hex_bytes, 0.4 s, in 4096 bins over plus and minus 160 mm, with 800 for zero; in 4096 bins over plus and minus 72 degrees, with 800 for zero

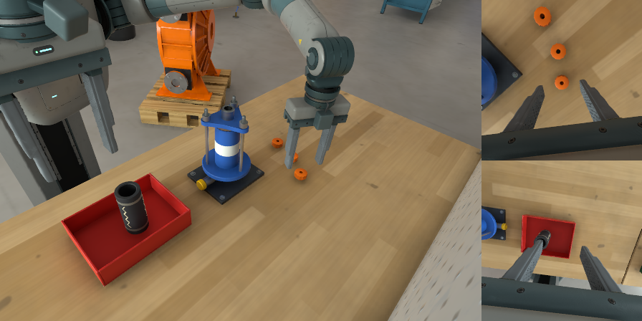R -205 276 310, 0 100 0, -70 0 -71, 74. L 180 480 552, 0 100 0, 97 0 24, 70. Camera 541, 3 66 75, 100 -5 0

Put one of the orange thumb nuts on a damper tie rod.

8008008008008008006C9804807939800800800ADB
